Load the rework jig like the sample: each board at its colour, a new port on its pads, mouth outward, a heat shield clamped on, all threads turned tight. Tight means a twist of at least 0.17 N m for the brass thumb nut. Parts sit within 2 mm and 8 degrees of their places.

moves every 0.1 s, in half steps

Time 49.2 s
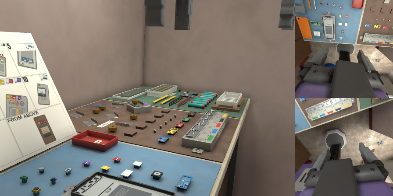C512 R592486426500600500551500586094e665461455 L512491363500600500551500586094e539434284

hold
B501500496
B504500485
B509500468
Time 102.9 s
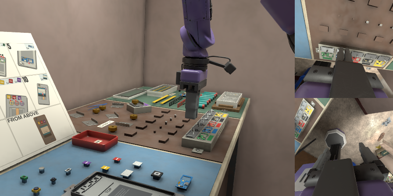C512 R630486446500600500585500552094e707461438 L536547420500600501541500591007e519439358

L582512445e536472495
L555518463
L531522478
L513518491
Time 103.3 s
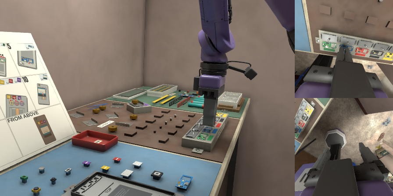C512 R630486446500600500585500552094e707461438 L545550414500600500541500591007e524436358

L504514496
hold
hold
L500502500
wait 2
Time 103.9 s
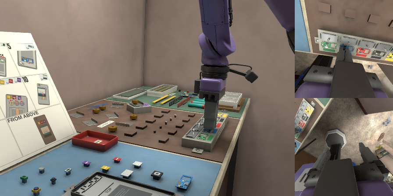C512 R630486446500600500585500552094e707461438 L545551414500600500541500591007e524436359

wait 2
L502504499
L502508499
L502510499
L500510500
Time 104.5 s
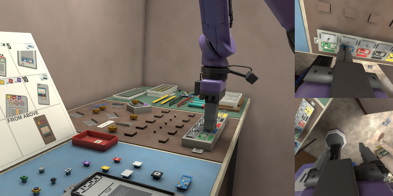C512 R630486446500600500585500552094e707461438 L546552414500600500541500591007e524436360

hold
L500504500
hold
hold
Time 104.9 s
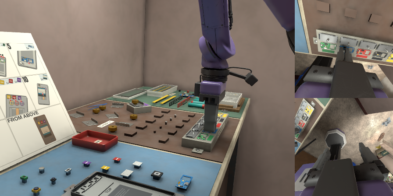C512 R630486446500600500585500552094e707461438 L546553414500600500541500591007e525437361

L500500500500500500510
L500500500500500500506
hold
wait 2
L499498498
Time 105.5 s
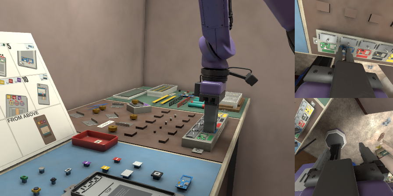C512 R630486446500600500585500552094e707461438 L546553414500600500541500591013e525437361

L499494498
L500484500
L498474501
L490468512
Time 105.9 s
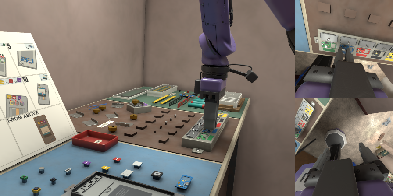C512 R630486446500600500585500552094e707461438 L545550414500600500541500591013e525436360

L476470528
L453478553e474522506
L431488577500498500506e467538523
L414496597e464552536
